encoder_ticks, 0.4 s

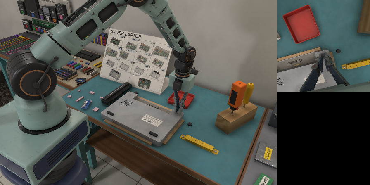R joints 28 55 0 88 0 37 -21, 520 -255 58, 0 0 -100, -12 -99 0, 7. Torso joints 444. Base. Camera -277 -503 709, 72 41 -56, 49 -87 -2
2365,2673,2053,3052,2044,2466,1813,7,444,0,0,2048

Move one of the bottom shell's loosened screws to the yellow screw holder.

2452,2633,2059,3117,2036,2442,1737,0,444,0,0,2048
